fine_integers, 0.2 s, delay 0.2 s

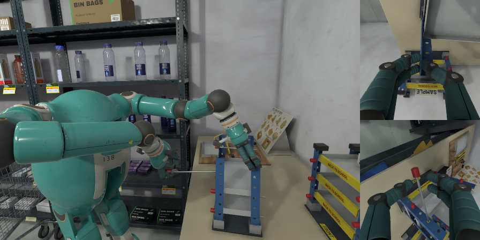R 404 2 220, -1 68 -74, -6 73 68, 25, tips 0 -22 145, 12 20 147, -12 21 147. L 678 54 258, 48 10 -87, -23 97 -1, 0, tips 0 8 144, 12 -5 146, -12 -5 145. Base. Camera 733 -578 539, -44 87 -21, 90 44 -3
40446,195,21968,-937,29166,11363,2532,0,-2171,14540,1152,2045,14685,-1151,2097,14658,67838,5390,25768,-3153,26129,631,0,0,753,14394,1151,-484,14553,-1152,-524,14519,0,0,0

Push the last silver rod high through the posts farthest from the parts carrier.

39073,-218,21072,-1552,28106,11280,2524,0,-2244,14519,1151,2028,14690,-1152,2110,14653,67766,5371,25733,-3145,26144,656,0,0,-1573,12929,1152,1383,13566,-1152,1249,13546,6,7,0
